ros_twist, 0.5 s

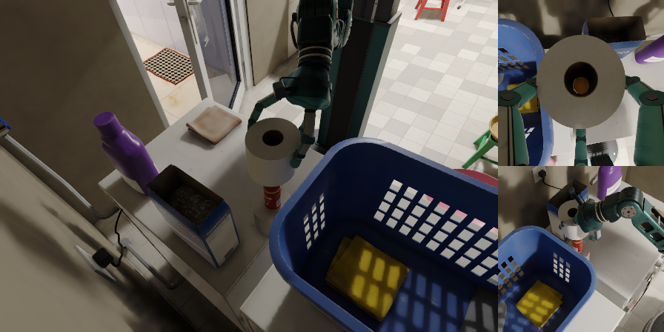R 732 192 332, 46 -13 -88, -55 -82 -17, 114, tips 0 -68 153, 59 34 153, -52 30 154. Camera 1070 430 782, -43 -44 -79, -63 77 -9

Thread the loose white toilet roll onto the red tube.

twist: {linear: {x: -0.002, y: -0.014, z: -0.003}, angular: {x: 0.07, y: 0.00, z: 0.00}}
gripper: {position: 0.099}
thumb: {thumb_x: 0.000, thumb_y: 0.000, thumb_z: 0.000}
index: {index_x: -0.002, index_y: 0.000, index_z: 0.001}
middle: {middle_x: 0.000, middle_y: 0.000, middle_z: 0.000}
